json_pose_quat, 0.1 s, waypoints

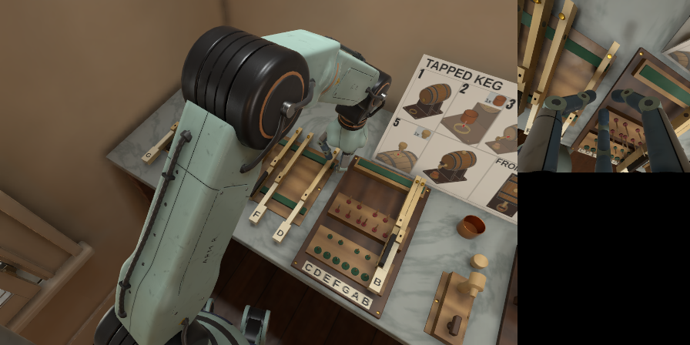R 441 -270 82, 3 1 -100, -37 -93 -2, 27, tips 0 -21 146, 18 11 147, -18 10 147. Base. Camera -52 -169 743, 54 12 -84, 17 -98 -2
{"arm": {"position": [0.441, -0.270, 0.082], "rotation": [0.009, -0.981, 0.191, -0.011], "gripper": 0.027, "thumb": [0.000, -0.021, 0.146], "index": [0.018, 0.011, 0.147], "middle": [-0.018, 0.010, 0.147]}, "base": [0.000, 0.000, 0.000]}

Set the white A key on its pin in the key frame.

{"arm": {"position": [0.475, -0.181, 0.080], "rotation": [0.023, -0.981, 0.191, -0.033], "thumb": [0.000, -0.021, 0.147], "index": [0.019, 0.011, 0.147], "middle": [-0.019, 0.011, 0.147]}}
